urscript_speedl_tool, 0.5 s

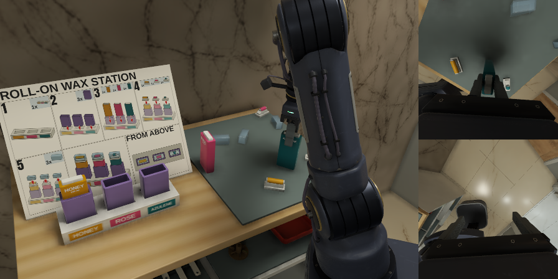R 850 339 691, 0 100 0, 96 0 -29, 110. L 236 492 780, 0 100 0, 48 0 88, 23. Base. Camera 595, 2 54 84, 100 -3 0

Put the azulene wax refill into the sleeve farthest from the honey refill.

speedl(in_tool([0.000, 0.000, 0.000, 0.00, 0.00, 0.00]), a=5) # right
rq_move(0) # right
speedl(in_tool([0.100, -0.125, -0.077, 0.00, 0.00, -0.37]), a=5) # left
rq_move(255) # left
set_base([0.000, 0.000, 0.000])
